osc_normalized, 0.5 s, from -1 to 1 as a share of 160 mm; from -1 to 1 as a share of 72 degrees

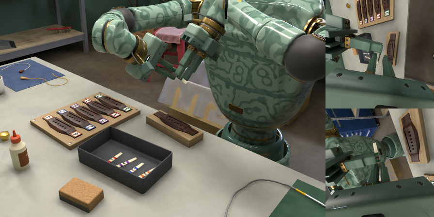R 465 -29 163, -78 22 -58, 57 -14 -81, 7. L 455 2 167, 56 -16 -81, -79 20 -58, 18. Camera 1069 543 507, -62 -62 -48, -71 70 2

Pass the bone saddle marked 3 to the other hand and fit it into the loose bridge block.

[0.000, 0.000, 0.000, 0.000, 0.000, 0.000, 1.00, 0.003, -0.005, -0.002, 0.000, 0.000, 0.000, 1.00]
